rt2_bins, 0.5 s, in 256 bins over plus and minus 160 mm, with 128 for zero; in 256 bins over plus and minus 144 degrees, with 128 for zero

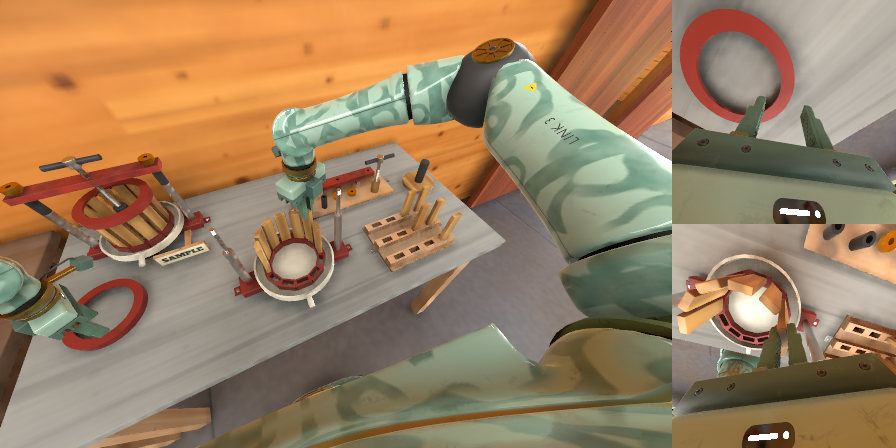R 513 -75 969, 0 0 -100, 59 -81 0, 11. L 436 441 861, -1 1 -100, -81 -58 0, 50. Base. Camera 130 -24 1390, 59 -20 -78, -32 -95 0

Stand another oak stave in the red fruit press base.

0 128 128 109 128 128 128 254 128 128 128 128 128 128 139 128 128 128
